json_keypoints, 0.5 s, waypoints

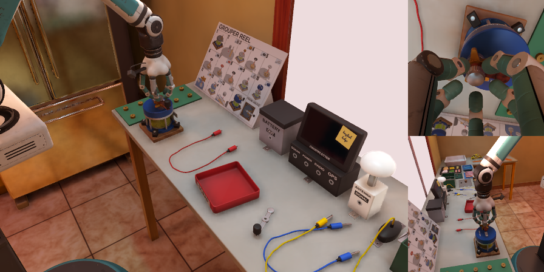R 586 6 173, 0 -1 -100, 78 63 0, 34, tips 0 -25 147, 24 -8 147, 15 20 146, -15 20 147, -24 -8 146. Camera -23 -933 810, 52 61 -60, 73 -68 -5
{"arm": {"points": [585.8, 7.0, 292.5, 565.0, -10.6, 172.6, 606.7, 23.1, 172.5], "thumb": [0.0, -24.9, 146.9], "index": [23.7, -7.7, 146.7], "middle": [14.6, 19.5, 146.2], "ring": [-14.9, 20.2, 146.8], "little": [-23.7, -7.6, 146.3]}}

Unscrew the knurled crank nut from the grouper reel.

{"arm": {"points": [585.6, 6.5, 292.6, 560.4, 16.2, 172.6, 610.3, -3.7, 172.6], "index": [23.5, -7.7, 146.7], "middle": [14.6, 19.3, 145.8], "ring": [-14.9, 20.0, 146.8], "little": [-23.6, -7.5, 146.3]}}
